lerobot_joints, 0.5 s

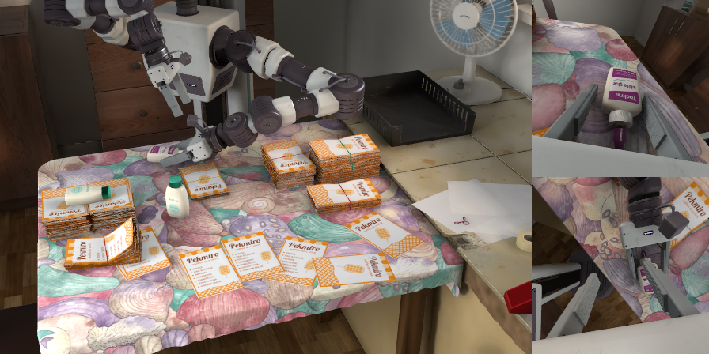R joints 118 -2 -79 102 -70 29 -83, 338 167 133, -13 33 -94, 94 34 -1, 73. L joints 43 81 -53 132 -29 17 -112, 407 159 13, 26 -87 -42, -96 -28 -1, 71. Torso joints 450. Camera 1708 1208 902, -75 -43 -50, -49 87 -2
{"right_j1.pos": 117.9, "right_j2.pos": -2.0, "right_j3.pos": -79.0, "right_j4.pos": 101.9, "right_j5.pos": -70.0, "right_j6.pos": 28.9, "right_j7.pos": -82.6, "right_grip.pos": 71, "left_j1.pos": 43.3, "left_j2.pos": 80.6, "left_j3.pos": -52.7, "left_j4.pos": 131.9, "left_j5.pos": -28.6, "left_j6.pos": 16.7, "left_j7.pos": -112.0, "left_grip.pos": 68, "t1.pos": 449.9}

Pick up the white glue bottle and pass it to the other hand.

{"right_j1.pos": 117.9, "right_j2.pos": -2.0, "right_j3.pos": -79.0, "right_j4.pos": 101.8, "right_j5.pos": -70.0, "right_j6.pos": 29.0, "right_j7.pos": -82.7, "right_grip.pos": 71, "left_j1.pos": 46.0, "left_j2.pos": 88.7, "left_j3.pos": -49.0, "left_j4.pos": 133.6, "left_j5.pos": -27.7, "left_j6.pos": 23.2, "left_j7.pos": -104.3, "left_grip.pos": 69, "t1.pos": 449.8}
